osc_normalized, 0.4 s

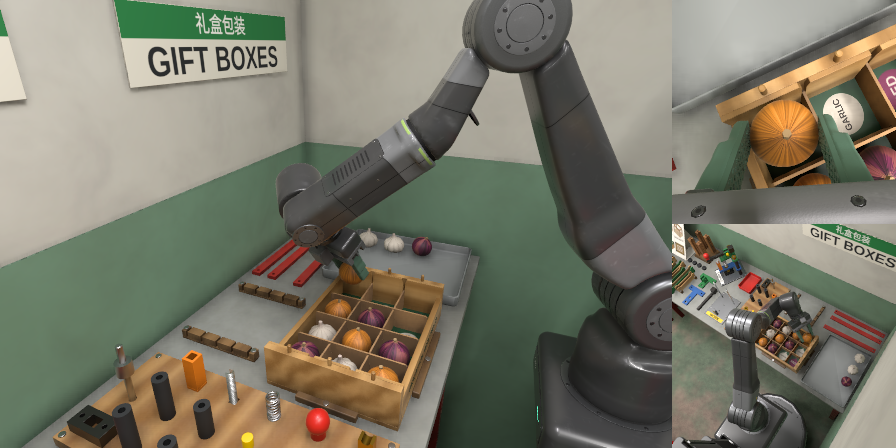R 534 -27 95, -21 -51 -84, -93 38 0, 50. Base. Camera 291 637 499, 35 -85 -40, -92 -38 0

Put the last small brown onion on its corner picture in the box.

[-0.001, -0.001, -0.012, 0.000, 0.000, 0.000, 0.18, 0.000, 0.000, 0.000]
